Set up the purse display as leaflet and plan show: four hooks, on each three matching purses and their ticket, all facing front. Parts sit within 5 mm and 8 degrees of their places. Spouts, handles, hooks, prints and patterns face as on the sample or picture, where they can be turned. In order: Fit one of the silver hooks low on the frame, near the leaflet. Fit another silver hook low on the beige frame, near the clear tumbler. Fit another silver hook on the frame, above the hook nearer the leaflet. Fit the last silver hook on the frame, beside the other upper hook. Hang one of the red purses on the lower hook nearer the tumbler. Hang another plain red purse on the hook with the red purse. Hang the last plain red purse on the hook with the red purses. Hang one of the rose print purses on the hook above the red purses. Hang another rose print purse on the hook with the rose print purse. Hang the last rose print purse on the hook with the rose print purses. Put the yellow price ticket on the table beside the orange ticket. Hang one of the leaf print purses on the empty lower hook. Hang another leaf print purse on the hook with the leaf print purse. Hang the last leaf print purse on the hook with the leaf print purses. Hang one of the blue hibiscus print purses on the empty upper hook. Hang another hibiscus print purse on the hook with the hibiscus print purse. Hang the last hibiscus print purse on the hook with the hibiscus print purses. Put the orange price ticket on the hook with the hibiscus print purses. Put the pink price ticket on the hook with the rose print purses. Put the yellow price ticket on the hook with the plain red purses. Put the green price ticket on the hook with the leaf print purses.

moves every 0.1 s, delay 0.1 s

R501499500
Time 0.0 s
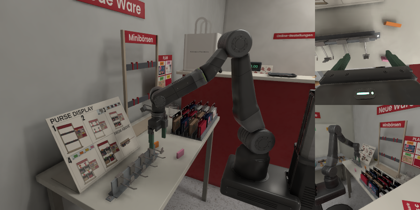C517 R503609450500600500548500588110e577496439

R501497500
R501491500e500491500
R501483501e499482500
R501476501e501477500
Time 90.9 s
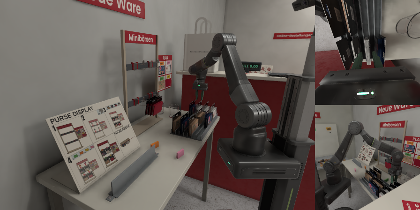C517 R584595601500600500412500548030e595491521

hold
hold
R499503501500500500488
R498509503
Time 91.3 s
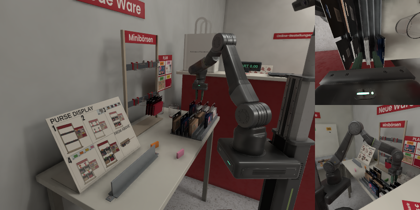C517 R584595601500600500412500548030e594491521

R498516504
R498521503
R499522502
R500520500
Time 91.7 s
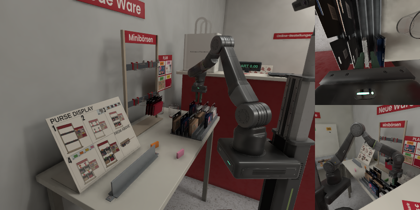C517 R583603603500600500412500548018e593495526

R500515499
R500509499
hold
R500501499
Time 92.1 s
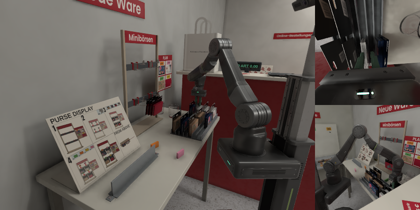C517 R583609603500600500412500548018e592497528

R500500499500500500482
hold
hold
hold
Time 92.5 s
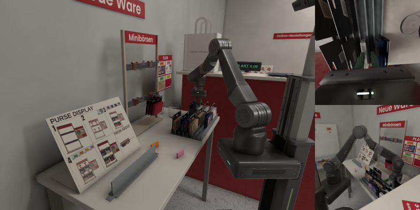C517 R583609603500600500412500548018e592497528

hold
hold
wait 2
R500495499
R500489499
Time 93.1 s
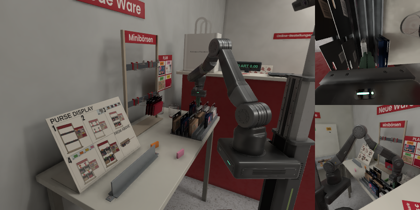C517 R583609603500600500412500548001e592497528

R500481498
R498475496
R493469490
R487467482501500501500
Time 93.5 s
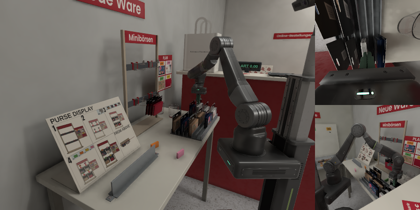C517 R582600602500600500412500548001e593492522

R481465474501500502500
R476463470501500502500
R473463469501500502500
R471464469501500502500
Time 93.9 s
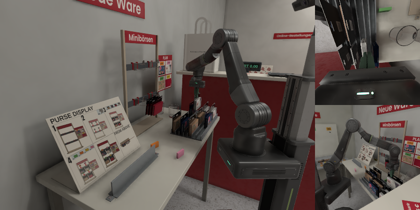C517 R573585591497600502412497548001e593483508

R469464472501500502500
R466464475501500502500
R464465478501500502500
R463465478501500502500
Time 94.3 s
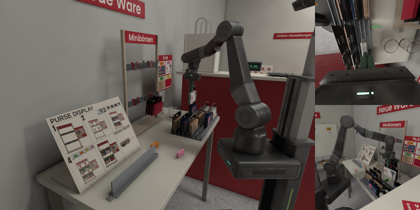C517 R559569580495600504412494548001e592477495

R463465478501500503500
R463465478
R463465478500500502500
R463464478501500503500
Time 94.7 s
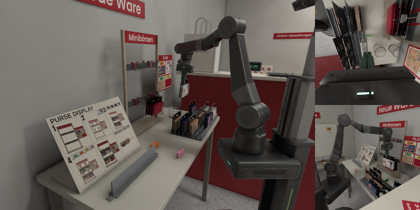C517 R542554571492600505413491548001e591475488

R463464478
R464465478501500502500
R463466479501499502500
R463467480501499503500
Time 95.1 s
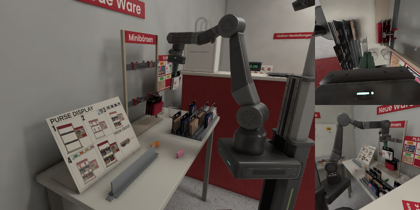C517 R526539561489599506413487548001e588475483

R462474489501500503500
R463482498
R471491504501500501500
R481497506501500502500
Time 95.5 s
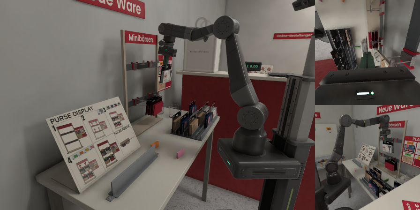C517 R509529558486599508413484547001e579478486

R493498504
hold
R501499498
hold
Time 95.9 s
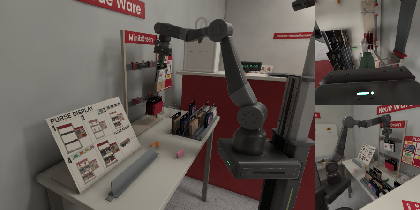C517 R506529560485598508414482547001e578479487

hold
hold
R502499499
R503499499
hold
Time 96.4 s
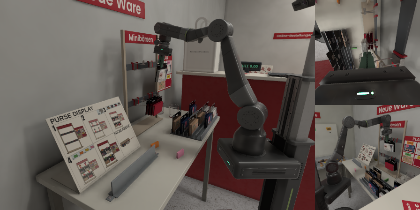C517 R506529560484598508414482547001e578479487

hold
hold
R500499500
R498500501
R495501502
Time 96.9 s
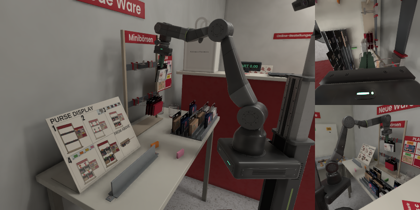C517 R506529560484598508414482547001e577479488

R493501503
R493502503500500500500
R493504503
R492504503
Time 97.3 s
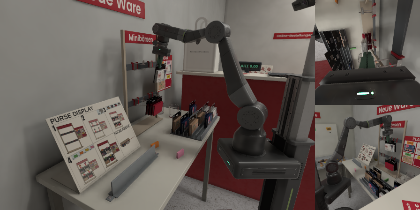C517 R502530562485599508413483547001e574482490

R492504503
R493504503
R494503503
R495501502
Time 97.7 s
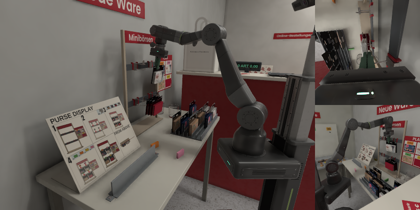C517 R499533564485599508413483547001e571484492

R497500501
hold
hold
hold
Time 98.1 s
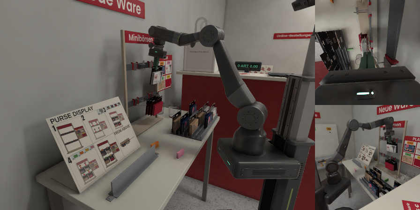C517 R497533565485598508413483547001e569485493

R501499499
R501499499500500500513
hold
hold
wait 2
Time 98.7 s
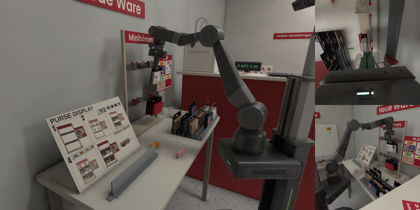C517 R497533565485599508413483547014e569485493

hold
hold
hold
R502495498
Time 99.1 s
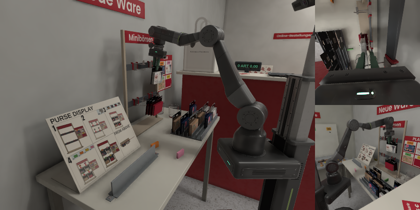C517 R497533565485599508413483547014e569485493

R502490497
R503484494
R505479491
R513480488
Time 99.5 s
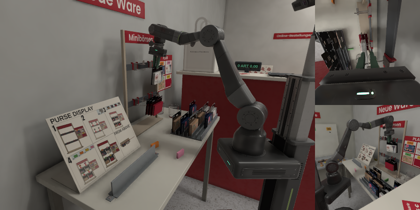C517 R498528563485598508413483547014e570484492

R522486486500500500516
R532495485500500499500
R539504487499500498500
R542515496
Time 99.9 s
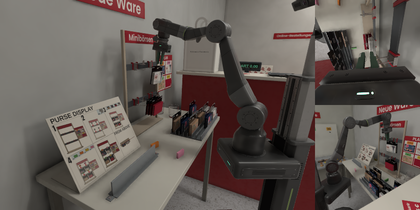C517 R508524558486599508413484547014e581477485

R541524505499500498500
R540529510499500498500
R539531513499500498500
R540531513499500498500
